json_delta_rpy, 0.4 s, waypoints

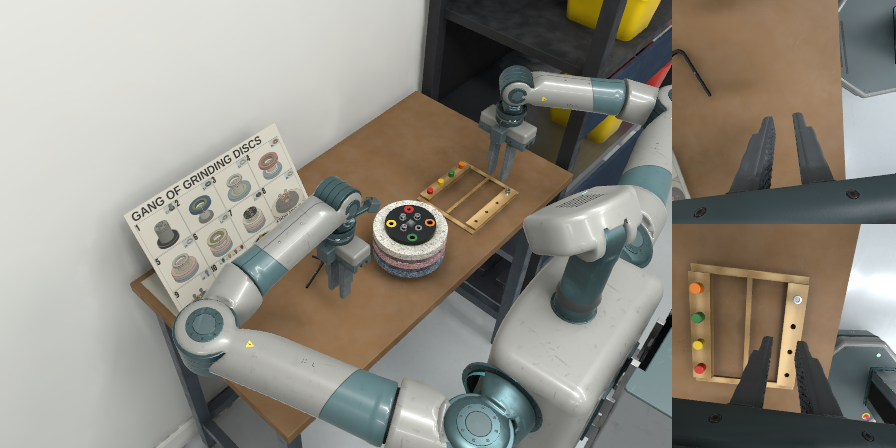R 434 -506 115, 0 1 -100, -99 12 0, 26. L 493 39 147, 0 0 -100, -100 7 0, 22. Base. Camera -75 694 1275, 45 -51 -73, -77 -64 -2

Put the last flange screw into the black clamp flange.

{"right": {"position": {"x": -18.6, "y": -47.1, "z": -69.6}, "rotation": {"roll": -0.5, "pitch": -0.3, "yaw": 22.4}}, "left": {"position": {"x": -0.3, "y": -0.2, "z": 0.1}}, "base": {"forward": 0.1, "left": 0.0, "turn_left": 0.0}}
